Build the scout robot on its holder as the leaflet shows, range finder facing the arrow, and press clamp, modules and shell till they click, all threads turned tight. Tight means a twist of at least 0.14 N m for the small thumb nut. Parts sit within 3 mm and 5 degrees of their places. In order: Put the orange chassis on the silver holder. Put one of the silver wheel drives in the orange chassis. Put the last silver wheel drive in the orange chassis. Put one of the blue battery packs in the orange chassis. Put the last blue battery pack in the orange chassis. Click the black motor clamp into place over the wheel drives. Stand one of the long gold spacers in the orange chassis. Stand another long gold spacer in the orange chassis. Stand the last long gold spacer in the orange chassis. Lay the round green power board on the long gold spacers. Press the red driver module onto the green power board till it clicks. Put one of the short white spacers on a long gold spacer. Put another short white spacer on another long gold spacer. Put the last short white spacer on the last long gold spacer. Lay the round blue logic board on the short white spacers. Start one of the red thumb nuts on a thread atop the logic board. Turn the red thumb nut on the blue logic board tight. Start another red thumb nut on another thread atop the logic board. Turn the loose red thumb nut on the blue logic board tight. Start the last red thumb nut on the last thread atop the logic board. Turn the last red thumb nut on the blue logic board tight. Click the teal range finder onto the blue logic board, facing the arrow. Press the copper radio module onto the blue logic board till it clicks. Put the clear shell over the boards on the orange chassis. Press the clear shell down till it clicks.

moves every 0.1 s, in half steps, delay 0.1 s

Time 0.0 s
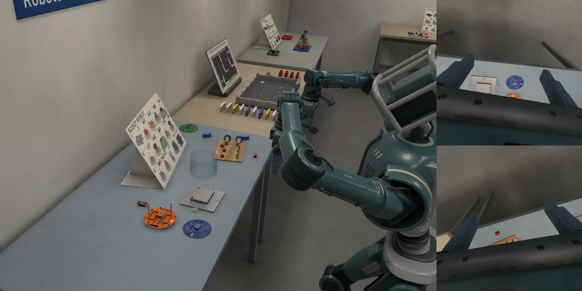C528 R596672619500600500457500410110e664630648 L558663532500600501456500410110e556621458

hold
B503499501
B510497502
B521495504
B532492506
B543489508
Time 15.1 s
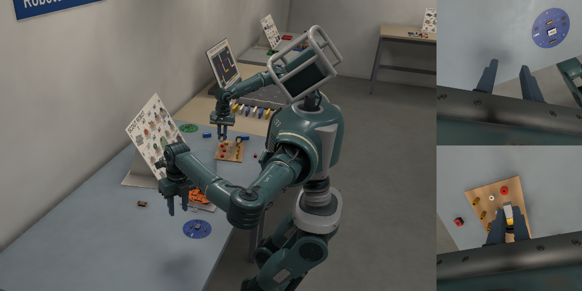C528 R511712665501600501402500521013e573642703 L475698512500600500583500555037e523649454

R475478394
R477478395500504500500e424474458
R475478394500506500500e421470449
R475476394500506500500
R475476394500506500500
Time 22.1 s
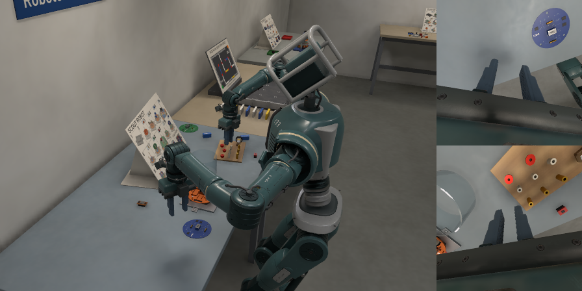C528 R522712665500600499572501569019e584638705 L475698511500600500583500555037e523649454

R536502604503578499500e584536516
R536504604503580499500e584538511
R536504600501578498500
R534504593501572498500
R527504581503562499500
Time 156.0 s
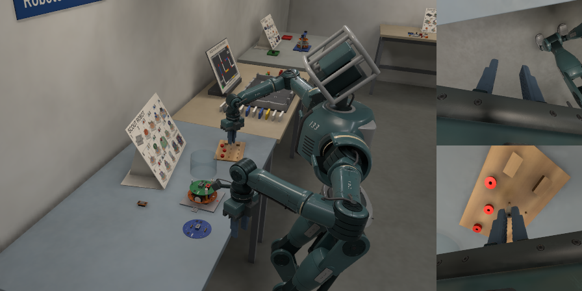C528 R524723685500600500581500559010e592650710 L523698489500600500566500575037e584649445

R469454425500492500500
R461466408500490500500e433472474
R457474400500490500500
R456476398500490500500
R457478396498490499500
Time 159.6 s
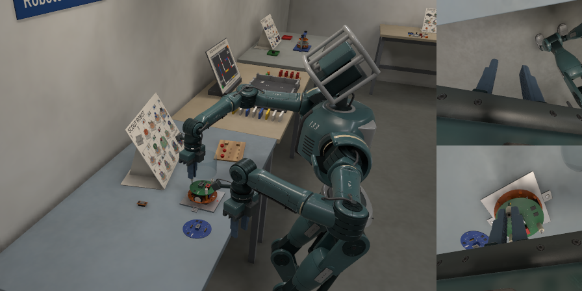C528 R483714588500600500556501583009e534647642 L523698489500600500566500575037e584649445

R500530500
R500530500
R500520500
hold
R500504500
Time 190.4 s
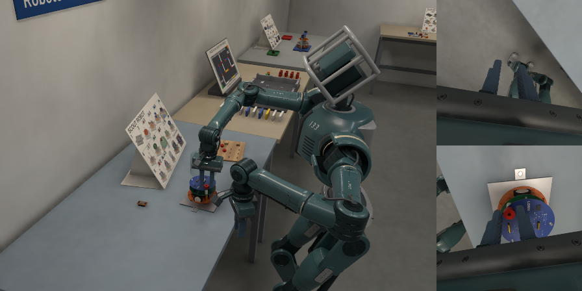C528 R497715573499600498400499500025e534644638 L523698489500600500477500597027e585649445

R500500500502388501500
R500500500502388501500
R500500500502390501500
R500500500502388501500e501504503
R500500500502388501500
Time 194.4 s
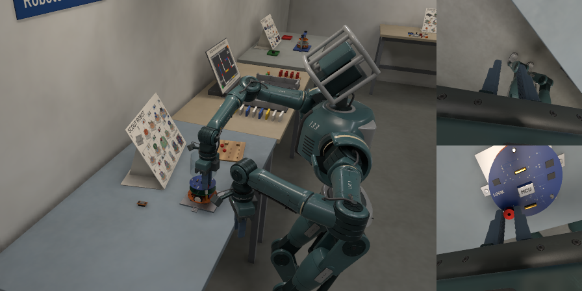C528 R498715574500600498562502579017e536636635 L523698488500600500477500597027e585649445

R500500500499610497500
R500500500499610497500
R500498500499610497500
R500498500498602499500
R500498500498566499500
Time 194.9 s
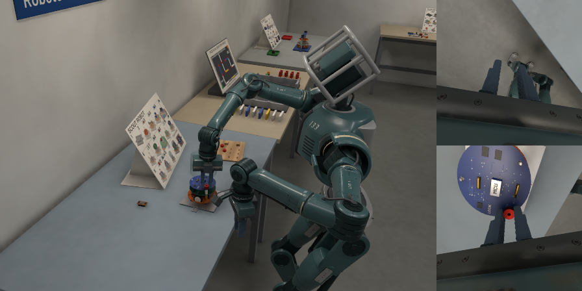C528 R497715574499600498600500493017e537632632 L523698489500600500477500597027e585649445

hold
hold
R500500500500500500500
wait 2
R500498500500456500510
R500498500502410501508
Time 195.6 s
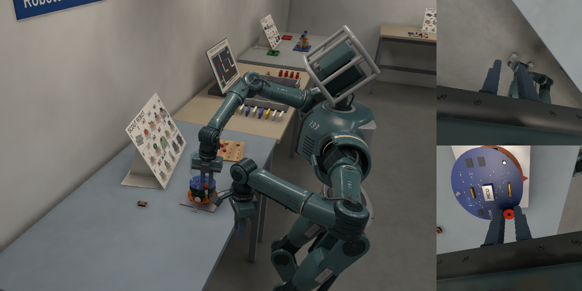C528 R498716573499600498600501493017e537632632 L523698488500600500477500597027e585649445

R500498500502390501500
R500500500502390501500
R500500500502388501500
R500500500502390501500
R500500500502388501500
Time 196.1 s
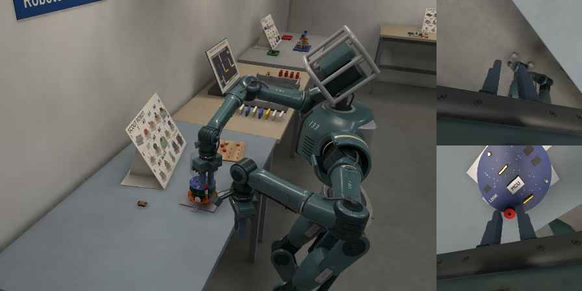C528 R497715573500600499560501580025e536637635 L523698489500600500477500597027e585649445

R500500500502388501500
R500500500502388501500
R500500500501390503500e498508506
R500502500501390503500
R500500500502388501500
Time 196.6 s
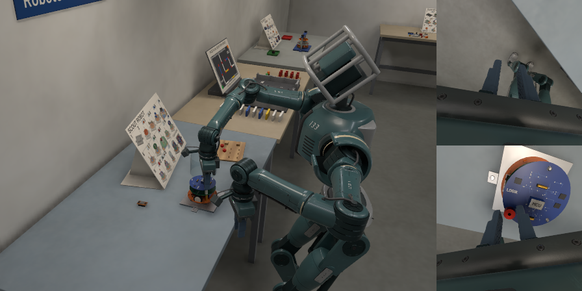C528 R497715573499600499464501593025e535640637 L523698489500600500477500597027e585649445

R500500500502388501500
R500500500502388501500
R500500500502390501500
R500500500502390501500
R500500500502388501500
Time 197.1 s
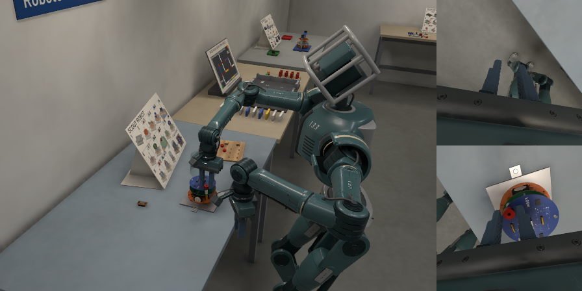C528 R497715573499600499402499520025e534644638 L523698489500600500477500597027e585649445

R500502500502388501500
R501500498500390500500
R500500500500390500500e501504506
R500500500501388503500
R500500500501388503500
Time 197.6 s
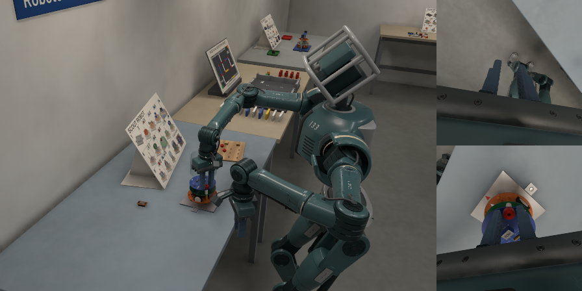C528 R497715573499600498431498427025e534646639 L523698489500600500477500597027e585649445

R501500498502390501500
R499500502502390501500
R500500500502388501500
R500502500502388501500
R500502500502388501500
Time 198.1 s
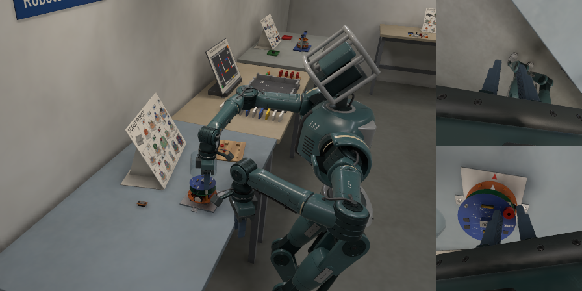C528 R497715573500600498525498403025e534649640 L523698489500600500477500597027e585649445

R500500500501396503500
R500500500501434503500
R501500498500474500500
hold
R500500500
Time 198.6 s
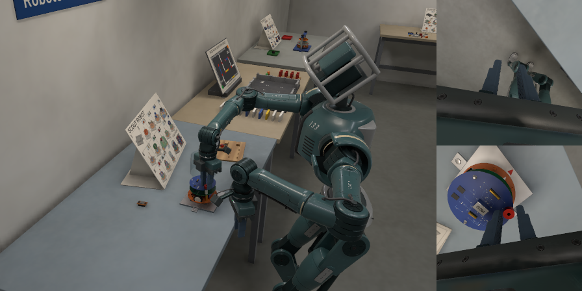C528 R497715573500600498568499427025e534650640 L523698489500600500477500597027e585649445

R502500501500502500475
R500500500500508500500
R500500500500520500500
R500500500500554500500e499490494
R500500500499590497500
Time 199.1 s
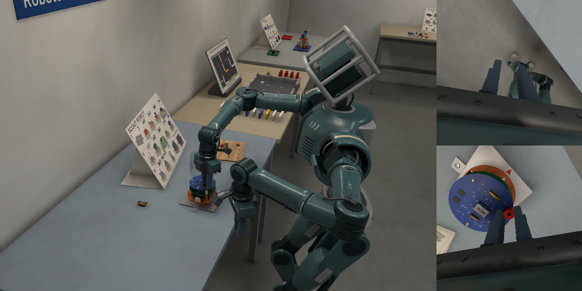C528 R497715573499600498553499415017e534649640 L523698489500600500477500597027e585649445

R500500500499608497500
R500500500499610497500
R499500502498610499500
R499500502498610499500
R499500502497610498500
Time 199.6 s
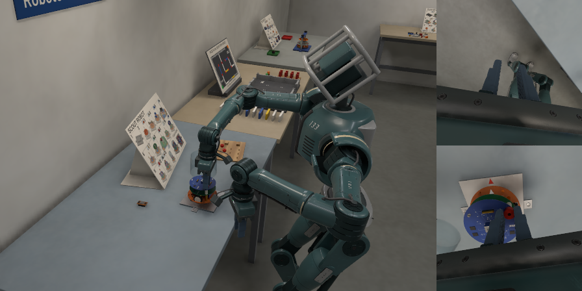C528 R497715574499600498459498409017e534647639 L523698488500600500477500597027e585649445

R499500502497610498500e499488497
R499500502499610497500
R501500503499610497500
R501500503499612497500
R501500503499610497500
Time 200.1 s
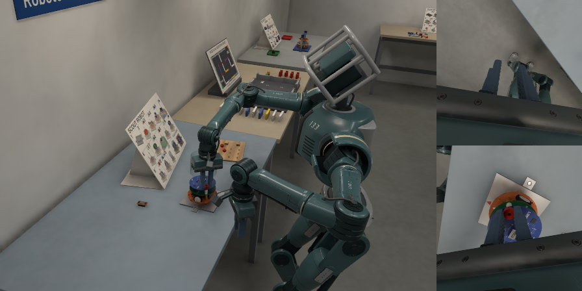C528 R497715574500600497401499484017e534645639 L523698488500600500477500597027e585649445

R501502503499610497500
R502502501499610497500
R502502501499610497500e503480495
R502500501499610497500
R502500501499610497500
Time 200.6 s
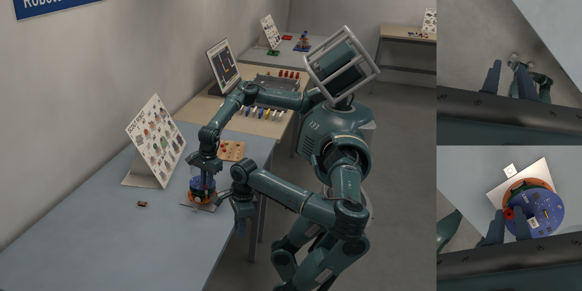C528 R497715574499600497433502574017e535641638 L523698488500600500477500597027e585648445

R502500501499610497500
R502500501499610497500
R502500501498610496500
R502500501498610496500
R503500499498610496500
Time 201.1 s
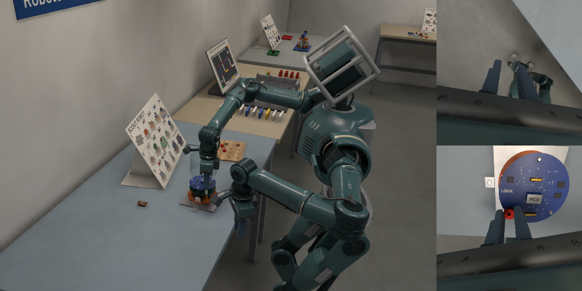C528 R498715574499600497526503597017e535638637 L523698488500600500477500597027e585648445

R503500499499610497500
R501500498499610497500
R501500498499610497500e506480485
R501500498498610496500
R501500498497610498500
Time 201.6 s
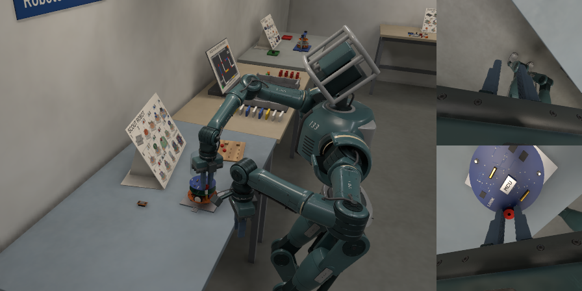C528 R498715574499600498595501530017e536633633 L523698489500600500477500597027e585649445

R501500498498602499500
R501500498499564497500
R501500498499526497500
hold
hold
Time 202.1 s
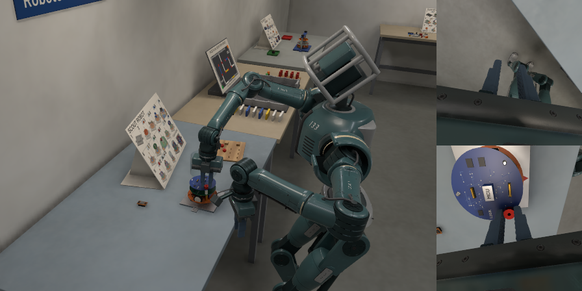C528 R498716573499600498598500481017e537631632 L523698489500600500477500597027e585649445

R500500500500454500510
R500500500502410501508
R500500500502390501500
R499500502502388501500
R499500502502388501500
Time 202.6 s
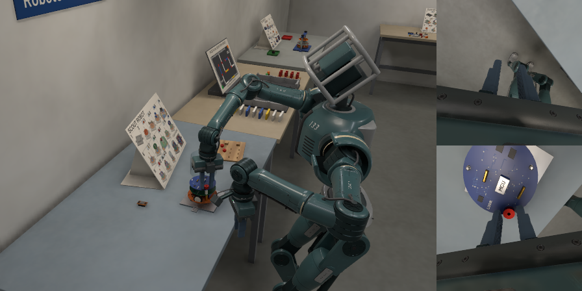C528 R498715573500600498587501550025e536635634 L523698489500600500477500597027e585649445

R500500500502388501500
R500500500501390503500
R500500500501390503500
R500500500502388501500
R500500500502388501500
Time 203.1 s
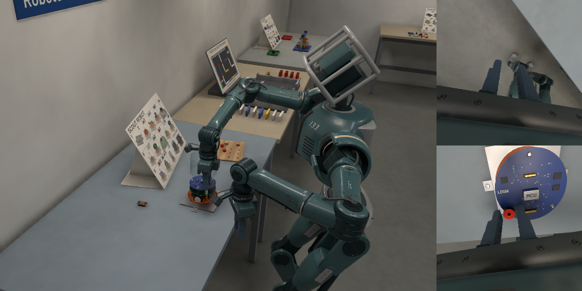C528 R498715573500600498504502600025e535640636 L523698489500600500477500597027e585649445

R500502500502388501500e499508504
R500500500502390501500
R500500500502390501500
R500500500502388501500
R500500500501388503500
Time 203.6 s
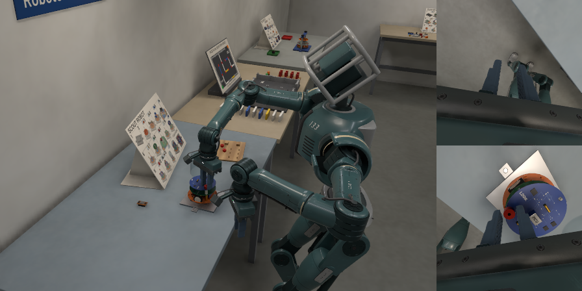C528 R497715573500600499417500556025e535642637 L523698489500600500477500597027e585649445

R500502500501388503500
R500500500502388501500
R500500500502388501500
R500500500502390501500
R500502500502388501500
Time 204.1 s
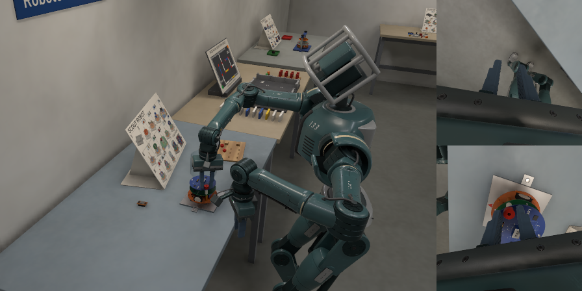C528 R497715574499600499408498460025e534646639 L523698489500600500477500597027e585649445

R500500500502388501500
R500500500502390501500e501502503
R500500500502390501500
R500500500502388501500
R500500500502388501500
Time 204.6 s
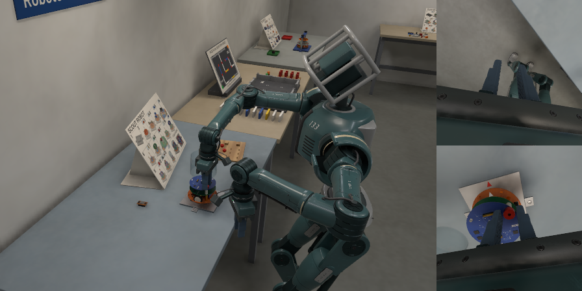C528 R497715573499600498485498401025e534647639 L523698489500600500477500597027e585648445

R500500500502388501500
R500500500502388501500
R500500500502396501500
R500500500500434500500
R500500500500474500500
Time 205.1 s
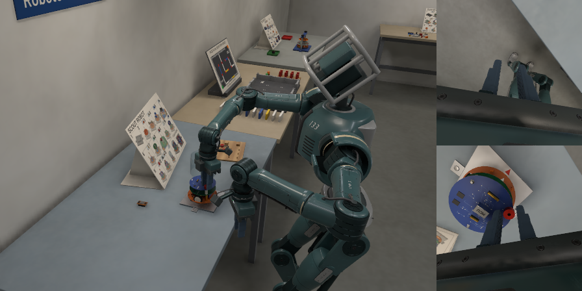C528 R497715573499600498567499426025e534649640 L523698489500600500477500597027e585648445

hold
hold
R500500500500508500475
R500500500500520500500
R500500500498554499500
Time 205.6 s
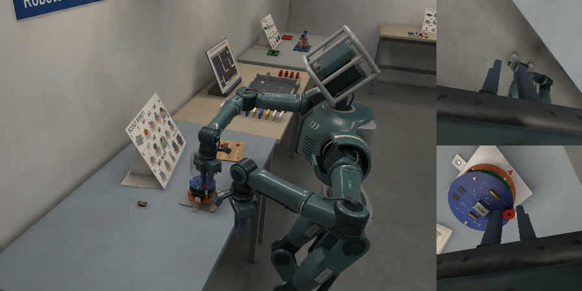C528 R497715574499600498563499423018e534649640 L523698489500600500477500597027e585648445

R500502500498588499500
R500502500498606499500e501486498
R500502500499608497500
R500502500499608497500
R500502500497608498500
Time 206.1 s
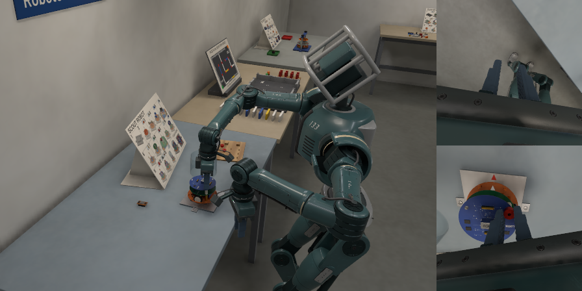C528 R497715573499600499480498402017e534647639 L523698488500600500477500597027e585649445

R500502500498608499500
R500500500498608499500
R500500500498608499500
R500500500498610496500
R502500501498610496500
